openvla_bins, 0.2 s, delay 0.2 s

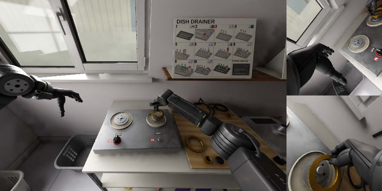R 92 98 682, 0 82 58, -15 -57 81, 4, tips 12 29 105, 21 45 105, 5 47 105, -8 36 47, -18 35 43. L -326 52 437, 0 83 56, -23 54 -81, 81, tips 13 10 103, 18 -89 104, 3 -90 105, -11 -90 102, -24 -88 86. Base. Camera 1375, 0 -83 -56

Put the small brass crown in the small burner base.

126 135 133 128 128 128 0 128 128 128 128 128 128 128 128 128 128 128 128 128 128 128 128 128 128 128 128 128 255 128 128 128 128 128 128 128 128 128 128 128 128 128 128 128 128 128 128
